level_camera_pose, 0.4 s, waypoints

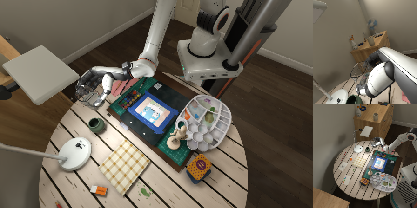R -298 461 304, -57 48 -67, -81 -16 57, 73, tips 22 20 177, 30 113 178, 5 114 178, -18 114 173, -39 111 155. Camera 596, 0 86 50, 100 0 0
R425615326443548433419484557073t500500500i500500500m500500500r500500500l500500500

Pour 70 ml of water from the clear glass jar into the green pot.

R426616322443561445419468549059t502539492i499479497m500488498r500495499
